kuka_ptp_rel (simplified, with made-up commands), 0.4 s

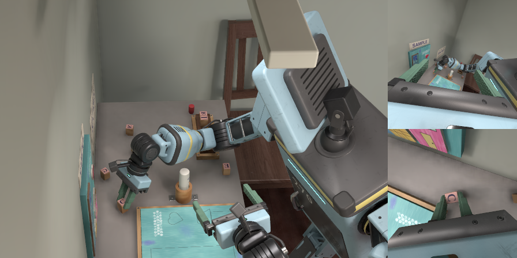R joints 31 39 1 104 44 -85 -3, 504 -415 40, 41 11 -90, 22 -98 -2, 26. L joints 93 30 -26 104 -63 73 -16, 444 65 528, -8 -98 -18, -99 7 8, 110. Torso joints 439. Base. Camera 937 822 1550, -35 -65 -67, -90 44 4

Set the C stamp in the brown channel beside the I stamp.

R: PTP_REL {A1 -5.66, A2 0.98, A3 9.32, A4 12.33, A5 -2.95, A6 -9.82, A7 15.43}
R: GRIP(17.5)
L: PTP_REL {A1 -0.27, A2 0.03, A3 -0.03, A4 0.07, A5 -0.02, A6 -0.05, A7 -0.10}
SET_torso({t1 1.0})
